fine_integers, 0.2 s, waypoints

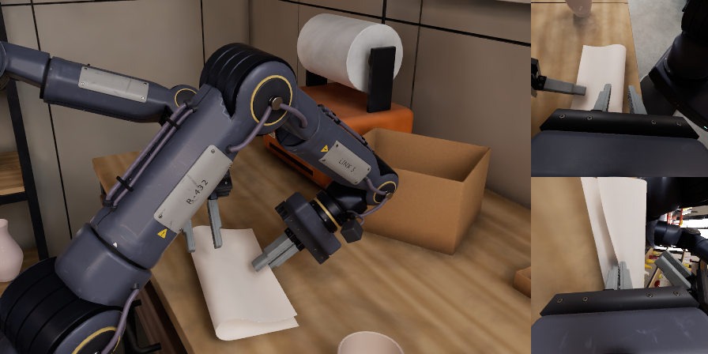R 364 -335 909, -48 66 -58, -34 47 82, 2. L 318 -257 963, -54 -39 -75, -59 81 0, 30. Camera -334 -585 1383, 87 30 -40, 33 -94 0
36404,-33469,90851,7900,-24387,-12624,164,31768,-25698,96280,7546,-23122,2853,3015

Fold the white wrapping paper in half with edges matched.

36414,-33406,90902,7915,-24466,-12506,0,31548,-25491,94503,7547,-23120,2868,15
